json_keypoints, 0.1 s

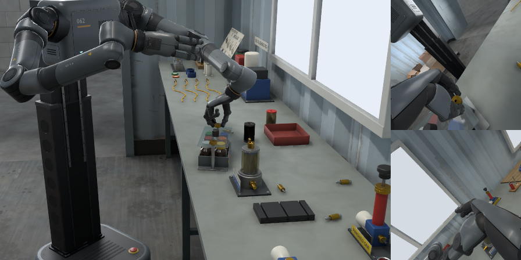R 614 -65 473, -8 97 -22, 100 7 -7, 96, tips 17 -13 122, 29 106 123, 6 107 125, -18 107 121. L 518 253 116, -1 1 -100, 95 32 0, 18, tips 18 -28 123, 25 -61 125, 6 -64 124, -14 -43 56. Base. Camera 1547 -1157 692, -59 73 -33, 78 63 0
{"right": {"points": [623.8, -181.9, 499.6, 556.2, -69.2, 477.3, 671.6, -61.2, 469.4], "thumb": [16.8, -12.7, 121.9], "index": [29.1, 106.0, 123.5], "middle": [5.6, 107.0, 124.6], "ring": [-18.0, 106.8, 121.1]}, "left": {"points": [519.1, 251.9, 235.7, 536.5, 259.0, 115.7, 500.3, 246.6, 115.8], "thumb": [17.9, -27.7, 123.2], "index": [24.8, -61.1, 124.6], "middle": [5.6, -63.9, 124.2], "ring": [-13.6, -42.8, 56.4]}, "base": [0.0, 0.0, 0.000]}

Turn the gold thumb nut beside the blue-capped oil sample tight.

{"right": {"points": [623.8, -183.0, 499.4, 556.1, -70.3, 477.2, 671.6, -62.3, 469.3]}, "left": {"points": [519.2, 248.7, 237.6, 537.0, 255.5, 117.5, 500.5, 243.1, 117.6], "thumb": [17.9, -26.8, 123.2], "index": [24.8, -62.1, 124.6], "middle": [5.6, -64.9, 124.2], "ring": [-13.5, -41.3, 56.4]}}
